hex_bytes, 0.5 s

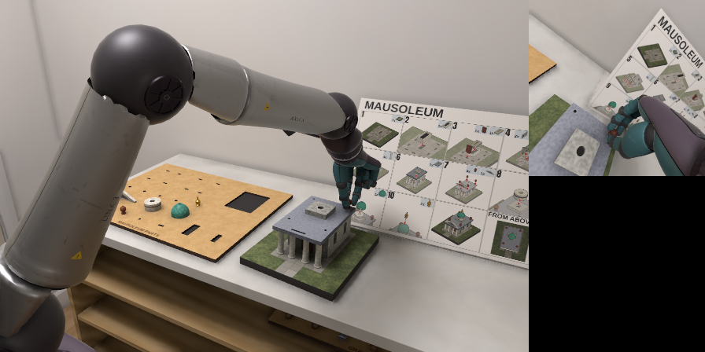R 174 383 765, 4 100 0, 56 -2 83, 4, tips 15 37 124, 24 56 125, 6 56 125, -10 43 56, -22 42 51. Base. Camera 486, 0 40 92, 100 0 0

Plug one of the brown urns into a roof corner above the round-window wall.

7FC7FF81C800800800FFF800800800800800800800800800800800800800800800800800800
